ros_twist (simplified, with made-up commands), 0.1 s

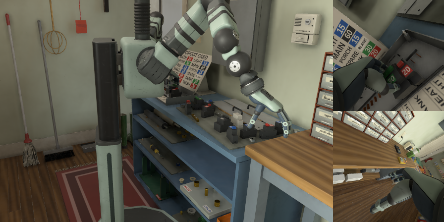R 343 -536 248, 0 0 -100, 77 -64 0, 81, tips 13 -10 103, 18 89 104, 3 90 105, -11 90 102. L 321 596 76, -10 -4 -99, -96 -25 10, 25, tips 12 -13 104, 13 -62 105, 5 -38 52, -9 -36 47. Base. Camera -88 -1220 566, 19 92 -33, 98 -19 1

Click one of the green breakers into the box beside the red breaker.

right_twist: {linear: {x: 0.000, y: 0.000, z: 0.000}, angular: {x: 0.00, y: 0.00, z: 0.00}}
right_gripper: {position: 0.081}
right_thumb: {thumb_x: 0.000, thumb_y: 0.000, thumb_z: 0.000}
right_index: {index_x: 0.000, index_y: 0.000, index_z: 0.000}
right_middle: {middle_x: 0.000, middle_y: 0.000, middle_z: 0.000}
right_ring: {ring_x: 0.000, ring_y: 0.000, ring_z: 0.000}
left_twist: {linear: {x: 0.027, y: 0.002, z: -0.021}, angular: {x: 0.00, y: 0.00, z: 0.00}}
left_gripper: {position: 0.009}
left_thumb: {thumb_x: 0.000, thumb_y: 0.000, thumb_z: 0.000}
left_index: {index_x: 0.000, index_y: 0.000, index_z: 0.000}
left_middle: {middle_x: 0.000, middle_y: 0.000, middle_z: 0.000}
left_ring: {ring_x: 0.000, ring_y: 0.000, ring_z: 0.000}
cmd_vel: {linear: {x: 0.000, y: 0.000}, angular: {z: 0.00}}
